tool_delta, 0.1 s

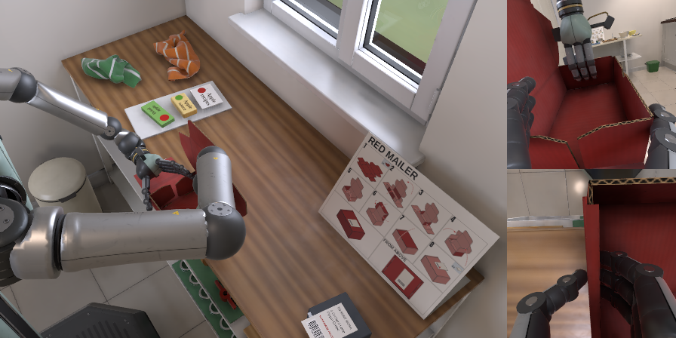R -108 1114 703, 0 100 0, -62 0 78, 7, tips 0 -13 143, 23 12 146, 0 12 146, -23 11 145. L -251 1093 850, 63 4 -78, -75 29 -60, 126, tips 0 78 144, 23 -72 147, 0 -74 146, -23 -79 145. Base. Camera 1176, 0 76 65, 100 0 0

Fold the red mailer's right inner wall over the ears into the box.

R500500499500500500501t500500500i500500500m500501500r500501500 L495502500500500495500t500498501i500501500m500500500r500504502 B500500500
